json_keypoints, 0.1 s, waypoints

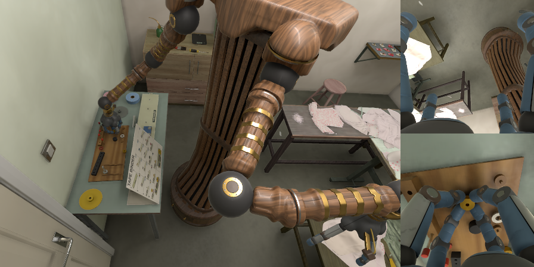R 404 -600 27, 0 0 -100, 2 100 0, 19, tips 0 -18 178, 19 0 178, 0 20 178, -19 1 178. L 219 690 602, 0 0 -100, 94 -34 0, 195, tips 0 110 179, 110 0 179, 0 -110 179, -110 0 179. Base. Camera 734 451 1339, -48 -38 -79, -71 70 10
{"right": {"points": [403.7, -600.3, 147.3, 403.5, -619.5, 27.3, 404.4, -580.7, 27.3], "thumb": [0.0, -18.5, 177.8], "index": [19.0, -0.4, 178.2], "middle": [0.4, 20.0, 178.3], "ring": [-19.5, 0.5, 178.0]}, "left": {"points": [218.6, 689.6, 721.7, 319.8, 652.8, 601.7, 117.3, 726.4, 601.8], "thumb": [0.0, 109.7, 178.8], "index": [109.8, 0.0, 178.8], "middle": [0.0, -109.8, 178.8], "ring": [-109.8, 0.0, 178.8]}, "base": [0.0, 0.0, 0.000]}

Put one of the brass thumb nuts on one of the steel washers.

{"right": {"points": [401.3, -598.3, 166.5, 401.2, -610.7, 46.5, 401.8, -585.6, 46.5], "thumb": [0.0, -9.9, 172.9], "index": [5.2, -0.2, 170.3], "middle": [0.0, 6.2, 170.9], "ring": [-5.8, 0.2, 170.8]}, "left": {"points": [219.3, 688.9, 721.9, 319.9, 651.4, 601.6, 118.1, 726.7, 602.1]}, "base": [0.3, 0.2, 0.000]}
